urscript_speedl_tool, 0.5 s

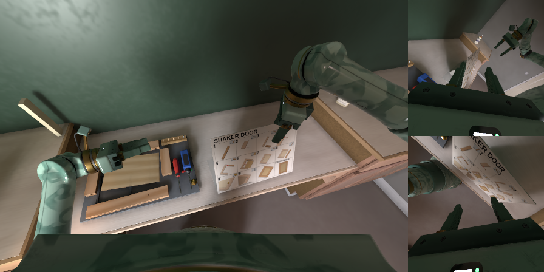R 230 370 303, -1 100 1, 34 0 94, 66. L -185 395 266, 88 12 47, 46 -49 -74, 44. Base. Head 0 53. Camera 1534, 0 80 60, 100 0 0

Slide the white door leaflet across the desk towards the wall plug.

speedl(in_tool([-0.001, 0.000, 0.000, 0.00, 0.00, 0.00]), a=5) # right
rq_move(101) # right
speedl(in_tool([0.000, 0.001, 0.000, 0.00, 0.00, 0.00]), a=5) # left
rq_move(153) # left
set_base([-0.039, -0.159, -0.467])
set_head([0.00, 0.00])
